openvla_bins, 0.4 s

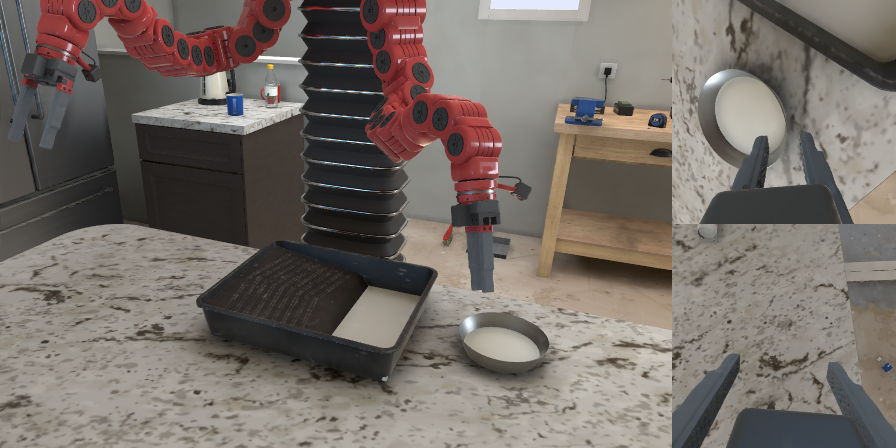R -520 -147 915, -26 96 -6, -86 -20 47, 80. L 244 100 895, 6 100 -1, -21 2 98, 28. Camera 507, 1 -92 -38

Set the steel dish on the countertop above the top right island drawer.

125 127 128 127 129 129 255 128 129 128 128 131 128 88
